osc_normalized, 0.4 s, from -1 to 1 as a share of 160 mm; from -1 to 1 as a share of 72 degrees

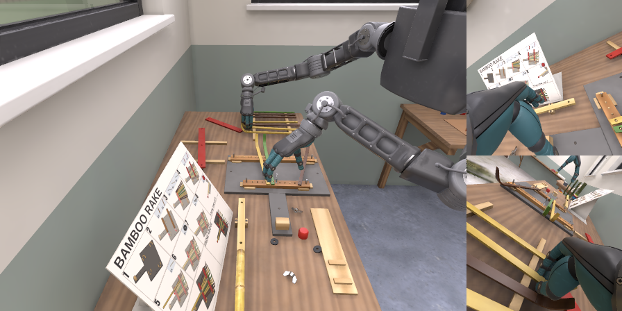R 431 -533 10, 0 0 -100, 38 92 0, 8, tips 15 34 124, 23 58 125, 7 57 125, -10 40 59. L 548 60 161, 0 0 -100, -100 0 0, 96, tips 15 12 123, 21 -106 124, 4 -106 125, -13 -107 122. Base. Camera 904 669 650, -26 -80 -54, -95 31 0

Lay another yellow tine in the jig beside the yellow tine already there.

[0.002, 0.008, 0.224, -0.001, 0.001, -0.007, 1.00, 0.000, 0.000, 0.000, 0.000, 0.000, 0.000, 0.000, 0.000, 0.000, -0.006, 0.012, -0.015, 0.000, 0.000, 0.000, 0.000, 0.000, 0.000, -1.00, 0.000, 0.000, 0.000, 0.000, 0.000, 0.000, 0.000, 0.000, 0.000, 0.000, 0.000, 0.000, 0.000, 0.000, 0.000]
